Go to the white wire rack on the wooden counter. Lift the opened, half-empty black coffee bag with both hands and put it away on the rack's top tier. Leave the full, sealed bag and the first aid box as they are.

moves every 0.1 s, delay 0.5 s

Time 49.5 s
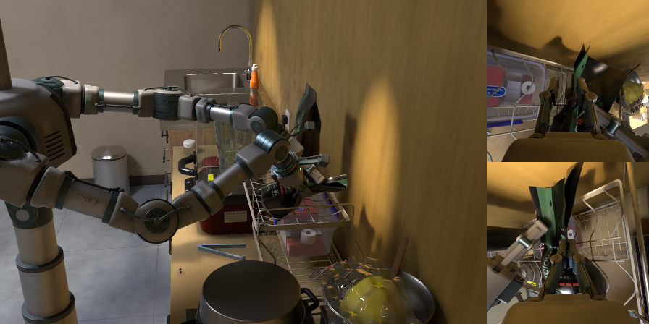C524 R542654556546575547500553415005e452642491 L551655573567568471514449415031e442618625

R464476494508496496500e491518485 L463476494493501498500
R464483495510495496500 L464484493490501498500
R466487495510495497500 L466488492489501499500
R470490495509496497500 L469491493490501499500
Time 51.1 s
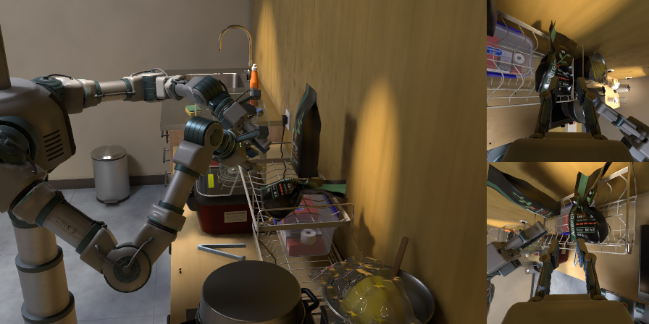C524 R507628545550556566523565428031e441657470 L514630571571557458507435424031e426613655

hold
hold
hold
hold
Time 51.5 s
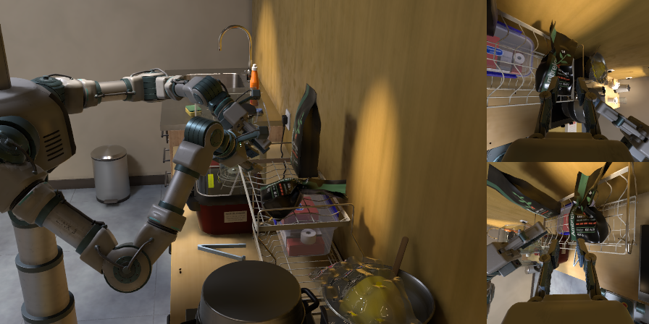C524 R507628545550556566523565428031e441657470 L514630571571557458508435424031e426613655

hold
hold
hold
hold
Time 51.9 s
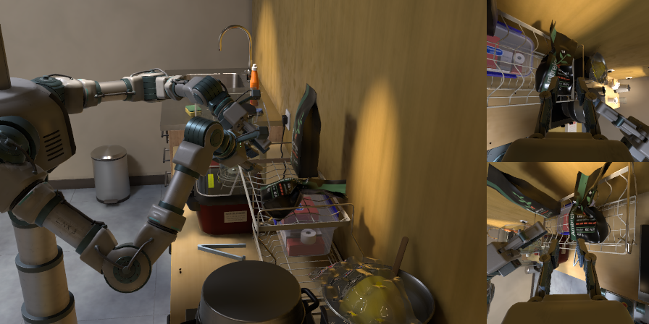C524 R507629545550556566523565428031e441657470 L514630571571557458508435424031e426613655

done
